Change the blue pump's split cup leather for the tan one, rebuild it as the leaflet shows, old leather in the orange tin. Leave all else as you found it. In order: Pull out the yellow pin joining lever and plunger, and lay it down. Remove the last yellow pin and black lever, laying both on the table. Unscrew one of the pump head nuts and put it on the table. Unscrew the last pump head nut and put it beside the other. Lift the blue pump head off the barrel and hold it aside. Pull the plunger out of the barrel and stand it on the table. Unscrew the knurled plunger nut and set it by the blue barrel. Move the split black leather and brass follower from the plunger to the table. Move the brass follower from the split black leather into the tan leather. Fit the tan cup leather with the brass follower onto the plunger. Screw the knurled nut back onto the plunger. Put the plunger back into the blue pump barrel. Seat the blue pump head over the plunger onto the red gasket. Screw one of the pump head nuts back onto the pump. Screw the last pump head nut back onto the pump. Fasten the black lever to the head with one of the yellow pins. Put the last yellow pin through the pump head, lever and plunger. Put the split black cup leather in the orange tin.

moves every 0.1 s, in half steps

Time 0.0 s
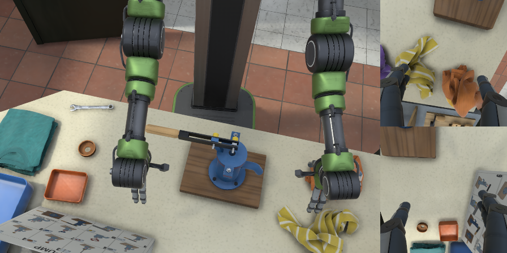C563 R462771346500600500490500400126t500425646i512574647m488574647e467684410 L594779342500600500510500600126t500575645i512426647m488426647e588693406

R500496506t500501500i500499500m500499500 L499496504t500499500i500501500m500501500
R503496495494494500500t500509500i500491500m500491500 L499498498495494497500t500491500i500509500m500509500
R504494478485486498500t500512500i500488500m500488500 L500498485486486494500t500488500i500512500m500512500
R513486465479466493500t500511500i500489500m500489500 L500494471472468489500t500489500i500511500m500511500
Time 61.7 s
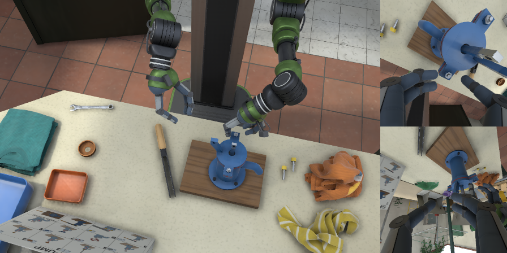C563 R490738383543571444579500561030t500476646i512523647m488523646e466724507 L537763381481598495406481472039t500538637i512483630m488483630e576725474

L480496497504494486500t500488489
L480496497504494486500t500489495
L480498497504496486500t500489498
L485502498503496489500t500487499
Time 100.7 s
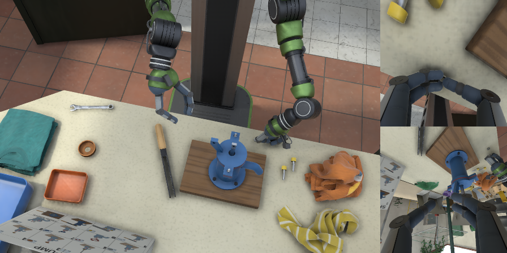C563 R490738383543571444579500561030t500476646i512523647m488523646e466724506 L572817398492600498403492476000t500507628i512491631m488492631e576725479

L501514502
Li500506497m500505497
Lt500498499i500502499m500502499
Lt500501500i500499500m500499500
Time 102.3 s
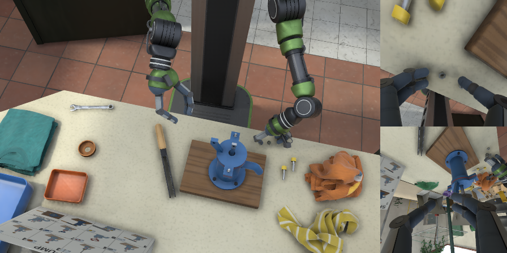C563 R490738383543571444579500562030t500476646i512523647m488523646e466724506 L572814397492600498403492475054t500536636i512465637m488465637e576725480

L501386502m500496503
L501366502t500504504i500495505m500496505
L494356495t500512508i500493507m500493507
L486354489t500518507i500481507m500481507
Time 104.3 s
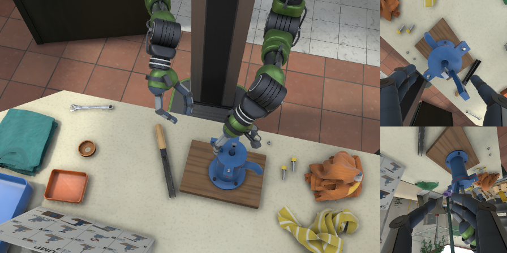C563 R490738383543571444579500561030t500476646i512523647m488523646e466724507 L530753367500600501415501447106t500562645i512439647m488439647e569722455

L496552499498498501500
L501530502
hold
hold
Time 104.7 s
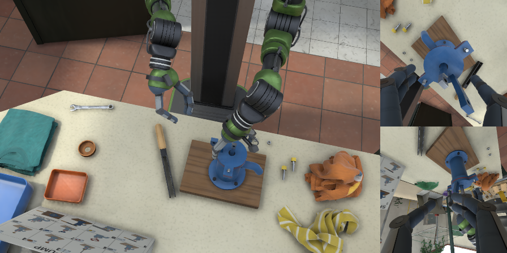C563 R490738383543571444579500562030t500476646i512523647m488523646e466724507 L529758367500600500415500447106t500562645i512439647m488439647e569722456

hold
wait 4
L502498501
hold
hold
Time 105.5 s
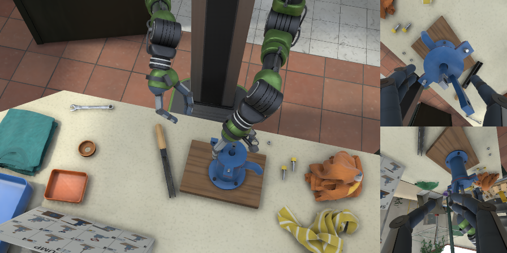C563 R490738383543571444579500562030t500476646i512523647m488523646e466724507 L529758366500600500415500447106t500562645i512439647m488439647e570722456

hold
L501514502
L501530502
L499542502
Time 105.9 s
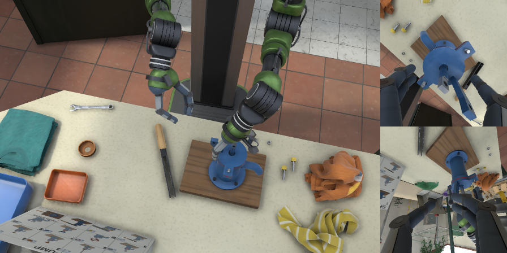C563 R490738383543571444579500562030t500476646i512523647m488523646e466724507 L529761366500600500415500447106t500562645i512439647m488439647e570722456

L499546502
L499540502
L501534504
L501522504
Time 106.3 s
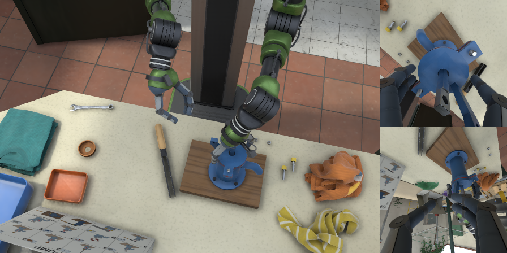C563 R490738383543571444579500561030t500476646i512523647m488523646e466724507 L529767366500600500415500447106t500562645i512439647m488439647e570722457

hold
L501504502
Lt500494501i500504500m500504500
Lt500487501i500512500m500512500
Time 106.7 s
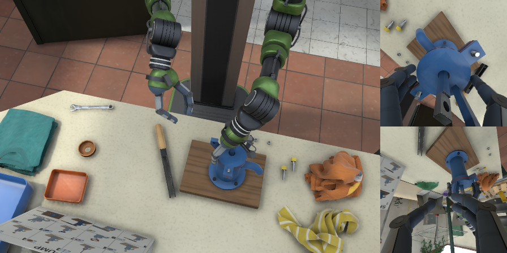C563 R490738383543571444579500562030t500476646i512523647m488523646e466724507 L529768366500600500415500447101t500559645i512441647m488441647e570722458

Lt500487500m500512500
Lt500489500i500512500m500512500
Lt500498500i500503500m500501500
Lt500490501i500509501m500506501
Lt500482500i500515501m500512501
Lt500479499i500517500m500515500
L501498502t500478498i500519499m500516499
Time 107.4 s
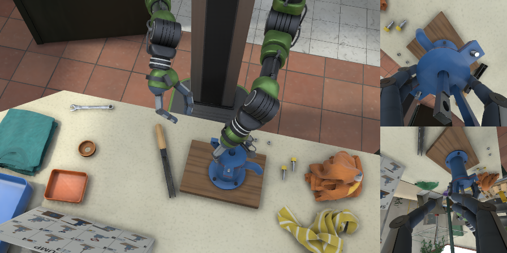C563 R490738383543571444579500561030t500476646i512523647m488523646e466724507 L529768366500600500415500447085t500551646i512447647m488449647e570722458

L501490502i500520499
L502482501
L501474502
L501466502
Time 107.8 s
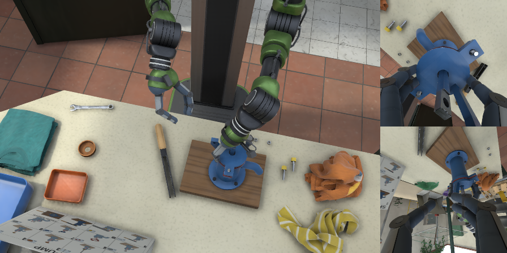C563 R490738383543571444579500561030t500476646i512523647m488523646e466725507 L529767367500600501415500447083t500550645i512447647m488452646e570722458

L501462502
L501460502
L501450502
L501434502
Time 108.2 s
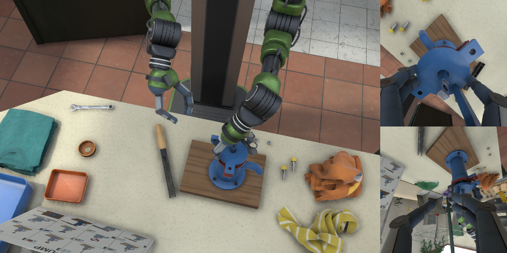C563 R490738383543571444579500562030t500476646i512523647m488523646e466724507 L529762367500600500415500447082t500549645i512447647m488453646e570722457

L501426502
L501426502t500482497i500520499m500515499
L501438502t500512500i500495499m500495499
L501446502
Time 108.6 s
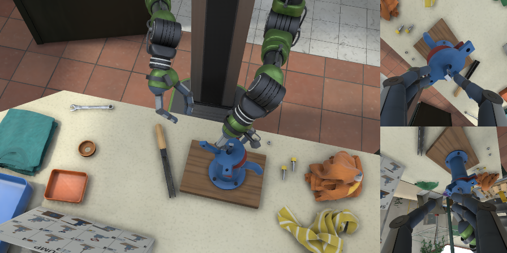C563 R490738383543571444579500562030t500476646i512523647m488523646e466724507 L529750366500600500415500447045t500529643i512467646m488467646e569721454

L501464502
Lt500506500m500495500
hold
hold
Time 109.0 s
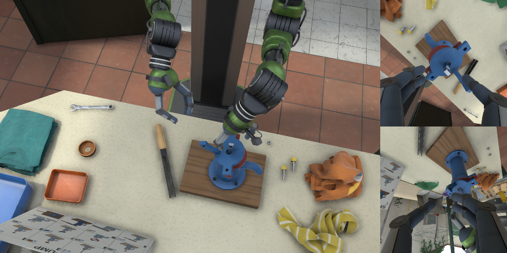C563 R490738383543571444579500561030t500476646i512523647m488523646e466724507 L529746366500600500415500447069t500544644i512458645m488458645e569721453

hold
hold
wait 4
L497504503498498492500t500505501i500494501m500495501
L490510503496498485500t500513501i500486501m500486501
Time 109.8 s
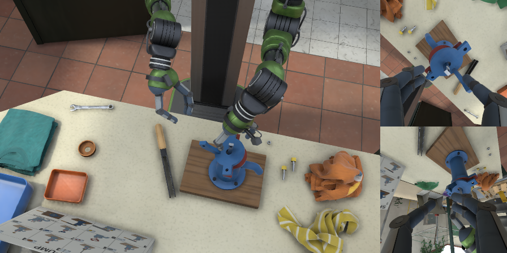C563 R490738383543571444579500562030t500476646i512523647m488523646e466724507 L529746366502600500415501447075t500547645i512455646m488455646e568721453

L486514502494496479500t500517501i500483501m500483501
L482514503493496477500
L482514503493496475500i500493500
L482516503493496475500
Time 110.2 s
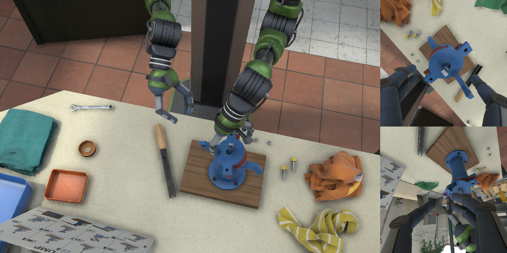C563 R490738383543571444579500561030t500476646i512523647m488523646e466724507 L527749366514599497417510445105t500562646i512440646m488440647e566721453

L484516503493496475500
L484516501493496475500
L484516501493496475500
L484516501490496474500
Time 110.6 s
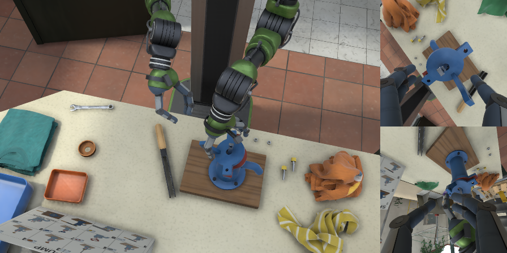C563 R490738383543571444579500561030t500476646i512523647m488523646e466724507 L525752366528596494421519442105t500562646i512439646m488440647e563720453

L484518503490496474500
L488518501491496476500
L490520503494496479500
L494520502495496483500
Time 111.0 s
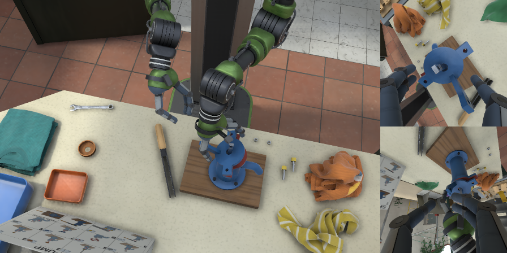C563 R490738383543571444579500561030t500476646i512523647m488523646e466724507 L523755366540591491425527440105t500562646i512439646m488440647e560720453

L500524500497498488500
L508528500
L514530498
L516532499
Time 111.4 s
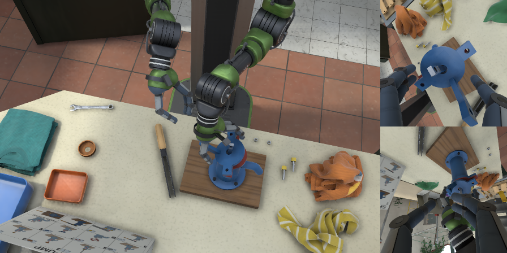C563 R490738383543571444579500561030t500476646i512523647m488523646e466724507 L524759366544589490426529439105t500562646i512439646m488440647e559720453

L516532499
L516530499
L513522501
hold
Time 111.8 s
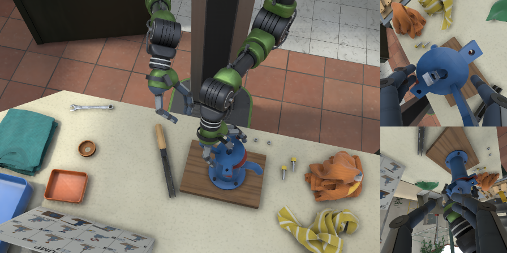C563 R490738383543571444579500561030t500476646i512523647m488523646e466724507 L526764365544589490426529439105t500562646i512439646m488440647e561720454

hold
Lt500496500i500505500m500504500
Lt500488500i500512500m500512500
Li500512500m500512500
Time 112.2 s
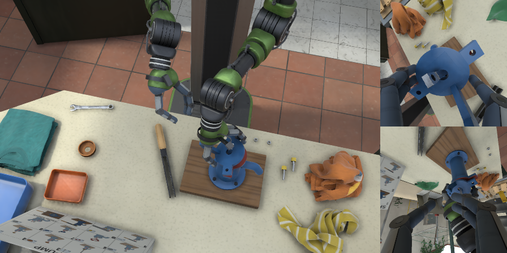C563 R490738383543571444579500562030t500476646i512523647m488523646e466724507 L526764365544589490426529439092t500555646i512445646m488447647e561720454

Lt500489500i500501500m500512500
Lt500498500i500503500m500501500
Lt500490501i500510501m500505501
Lt500482499i500517500m500511500
Lt500480499i500518500m500514500
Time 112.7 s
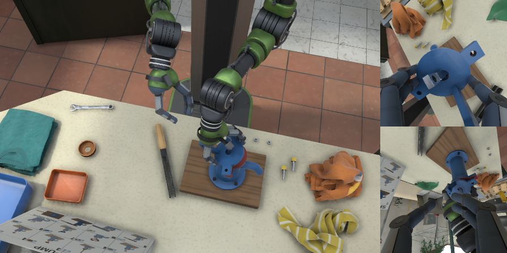C563 R490738383543571444579500561030t500476646i512523647m488523646e466724507 L526764365544589490426529439085t500551646i512447646m488451647e561720454

Lt500478498i500520500m500516499
Li500521499
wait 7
L502494501503500510500
L503488503506502519500
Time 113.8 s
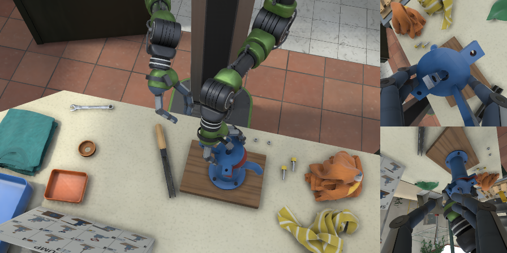C563 R490738383543571444579500562030t500476646i512523647m488523646e466724507 L526764365543590490426529439084t500551645i512447646m488452647e561720454

L506484505508502527500
L507480504509504533500
L507478504510504535500
L507478504510506535500
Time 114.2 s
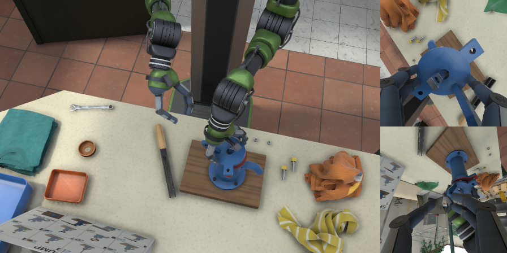C563 R490738383543571444579500562030t500476646i512523647m488523646e466724507 L527762366528596494421520442083t500550645i512448646m488453647e564721455

L506474505508506535500
L506472505506506536500
L505472503506506534500
L506470505505506530500
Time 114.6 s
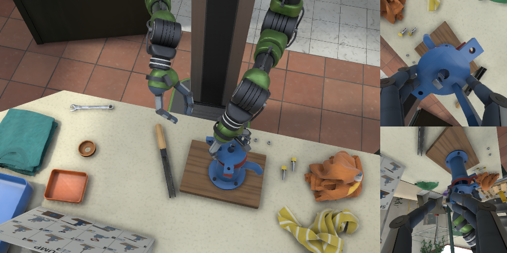C563 R490738383543571444579500562030t500476646i512523647m488523646e466724507 L527759366510600498417507445082t500550645i512448646m488453647e568722456

L505462503504504522500
L503452503
L501444502
L499442502
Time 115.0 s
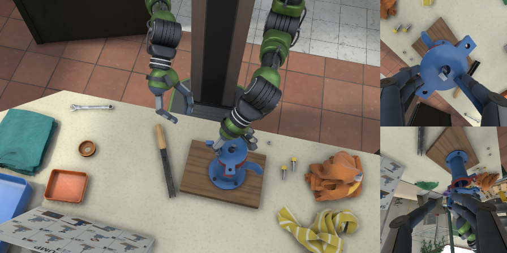C563 R490738383543571444579500562030t500476646i512523647m488523646e466724507 L528753366500600499415500447061t500537645i512458646m488461646e569722455

L499452504t500488497i500514498m500511497
L499458502t500512500i500492500m500492499
L501470502
Lt500514501
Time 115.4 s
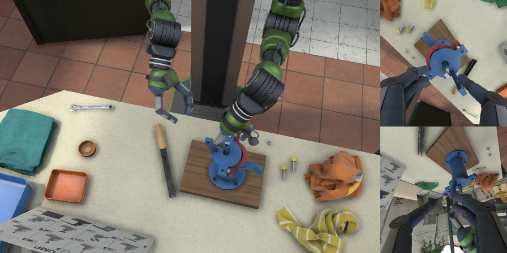C563 R490738383543571444579500561030t500476646i512523647m488523646e466724507 L527746366500600499415500447060t500538644i512461646m488462645e568721453

hold
hold
hold
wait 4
L501500502t500501501i500499501m500499501
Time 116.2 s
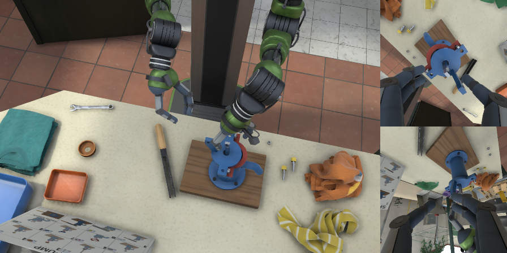C563 R490738383543571444579500562030t500476646i512523647m488523646e466724507 L528745366500600500416500447070t500544644i512457646m488458645e568721452

L499506502t500510501i500491501m500490501
L497514503t500518501i500483501m500482501
L495522504i500484500
L495524504501500498500
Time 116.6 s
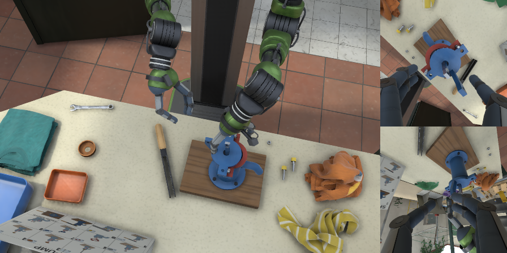C563 R490738383543571444579500561030t500476646i512523647m488523646e466724507 L527748366500600500416500446102t500560646i512441647m488441647e568721453

L495526504
L494524502i500499500
L494524502
L494524502501500498500
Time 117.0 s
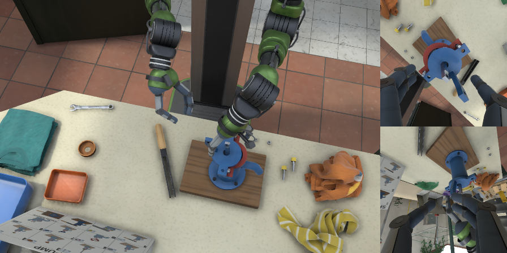C563 R490738383543571444579500561030t500476646i512523647m488523646e466724507 L526752366501600501416501447106t500562645i512439647m488440646e568721453

L495526504
L495524504
L497526503
L496524501502502499500
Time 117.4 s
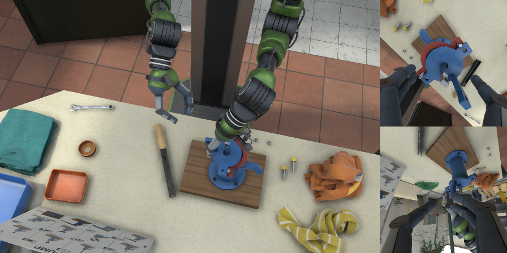C563 R490738383543571444579500561030t500476646i512523647m488523646e466724507 L525756366502600501416503447106t500562645i512439647m488440646e568721454

L496526501
L496526501
L497528503499500498500
L497530503
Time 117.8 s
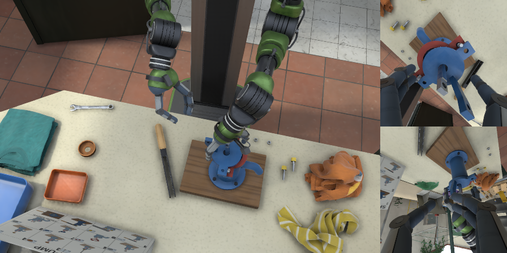C563 R490738383543571444579500561030t500476646i512523647m488523646e466724507 L525760366503600502415504447106t500562645i512439647m488440646e567721454

L499532502
L501530502
L501522502
L501512502
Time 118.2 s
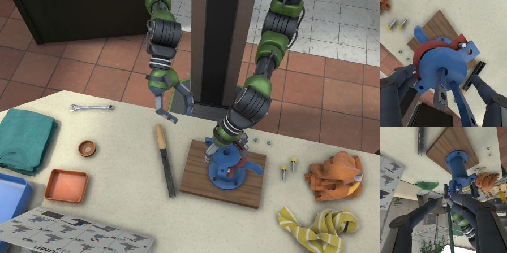C563 R490738383543571444579500561030t500476646i512523647m488523646e466724507 L525765366503600502415504447106t500562645i512439647m488440646e568721455

hold
hold
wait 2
L501502502
L501506502
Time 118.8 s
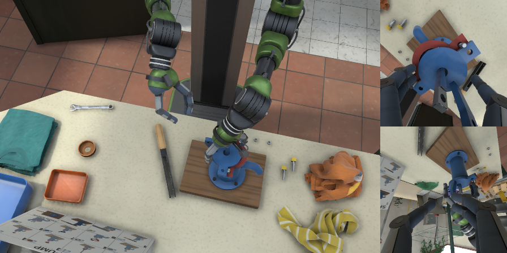C563 R490738383543571444579500562030t500476646i512523647m488523646e466724507 L524765366503600502415504447106t500562645i512439647m488440646e568721455

L501510502
L501512502
L501512502
L501510502
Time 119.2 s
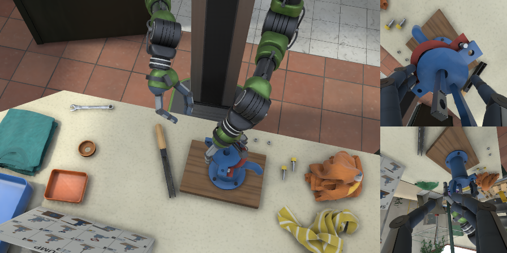C563 R490738383543571444579500561030t500476646i512523647m488523646e466724507 L524767366503600502415504447106t500562645i512439647m488440646e568722455

hold
L501498502
hold
hold
